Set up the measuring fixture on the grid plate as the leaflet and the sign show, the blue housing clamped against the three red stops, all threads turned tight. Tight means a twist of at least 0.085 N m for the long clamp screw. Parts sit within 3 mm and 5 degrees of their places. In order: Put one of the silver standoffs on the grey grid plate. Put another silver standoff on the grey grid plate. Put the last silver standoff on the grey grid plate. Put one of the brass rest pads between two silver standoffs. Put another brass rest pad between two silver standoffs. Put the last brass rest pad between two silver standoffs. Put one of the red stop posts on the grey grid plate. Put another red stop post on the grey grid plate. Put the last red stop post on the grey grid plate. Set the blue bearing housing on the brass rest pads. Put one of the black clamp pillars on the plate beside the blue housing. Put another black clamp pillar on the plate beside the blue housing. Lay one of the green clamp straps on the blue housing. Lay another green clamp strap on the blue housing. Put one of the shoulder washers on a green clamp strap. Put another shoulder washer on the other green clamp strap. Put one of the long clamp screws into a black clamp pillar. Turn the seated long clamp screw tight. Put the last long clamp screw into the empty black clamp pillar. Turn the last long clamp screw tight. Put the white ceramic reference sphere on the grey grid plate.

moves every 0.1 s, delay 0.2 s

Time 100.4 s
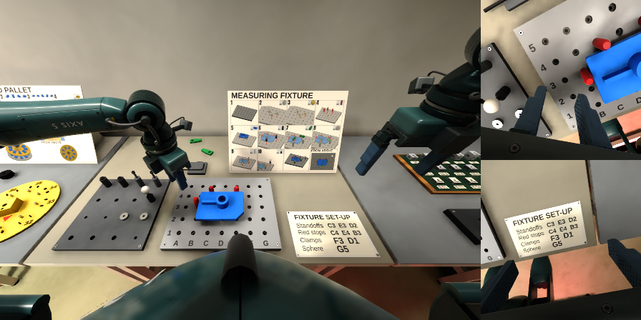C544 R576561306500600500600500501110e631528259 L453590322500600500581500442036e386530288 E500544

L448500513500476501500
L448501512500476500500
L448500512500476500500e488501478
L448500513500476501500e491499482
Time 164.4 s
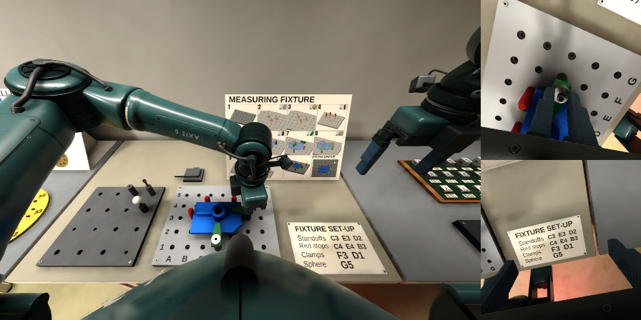C544 R576561306500600500600500501110e631529260 L505598308498600502516503401017e433524311 E500544

L500500500500455499500
L500500500500444499500e502493499
L500500500500442499500
L500500500501443500500
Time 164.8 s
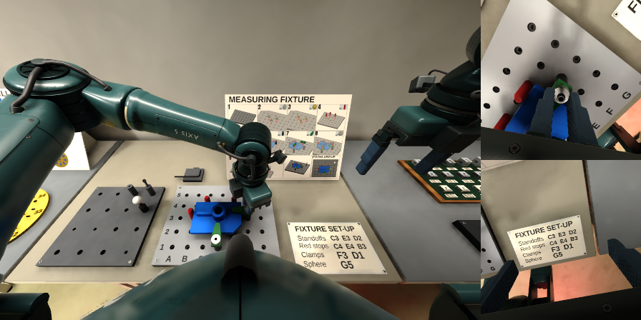C544 R576561306500600500600500501110e631529260 L505598308499600502547502412017e433524311 E500544

L500500500501443500500
L500499500501442499500
L500500500500442499500
L499500500500442499500e502492498
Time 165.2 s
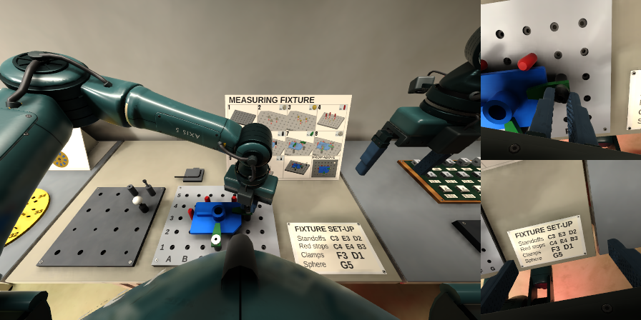C544 R576561306500600500600500501110e631529260 L505598308498600503599502487017e434522311 E500544

L500500500501442499500
L500499499501443499500
L500500499500443499500
L500500500500442499500
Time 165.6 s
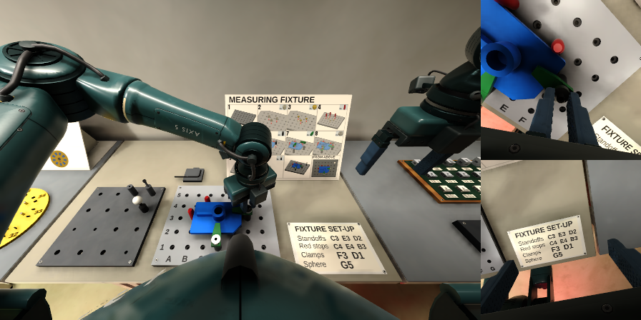C544 R576561306500600500600500501110e631529260 L505598308498600502582500557017e435519310 E500544

L500500500501442499500
L500500500501442499500e503491498
L500500500501442499500
L500500500500443499500
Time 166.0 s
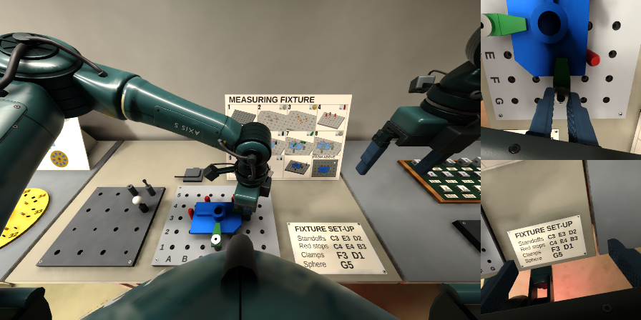C544 R576561306500600500600500501110e631529260 L505598308499600502513498599017e435517310 E500544

L500500500500443499500e504491497
L500500501500442500500
L500500500501442500500
L500500500501442499500
